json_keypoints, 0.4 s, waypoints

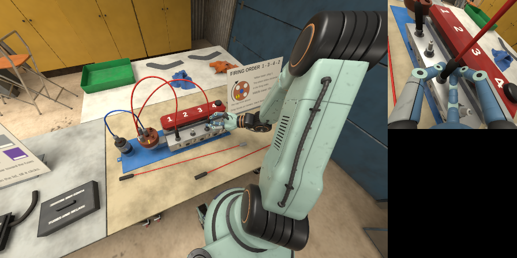R 414 -45 148, 60 66 -44, 72 -70 -6, 11, tips 0 -23 150, 5 6 144, -7 7 145. Base. Head -20 55. Camera 38 185 697, 54 -20 -82, -34 -94 0
{"arm": {"points": [341.9, -124.3, 200.9, 403.2, -34.1, 148.5, 425.5, -55.8, 146.5], "thumb": [0.0, -23.0, 150.1], "index": [5.0, 6.3, 143.6], "middle": [-6.8, 6.8, 144.5]}, "base": [0.0, 0.0, 0.000], "head": [-0.348, 0.959]}

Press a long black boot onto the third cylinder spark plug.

{"arm": {"points": [341.5, -124.4, 201.8, 393.5, -25.0, 150.4, 434.7, -65.0, 146.8], "thumb": [0.0, -46.0, 147.5], "index": [22.4, 5.8, 150.1], "middle": [-13.1, 11.1, 144.5]}, "base": [0.0, 0.1, 0.000]}
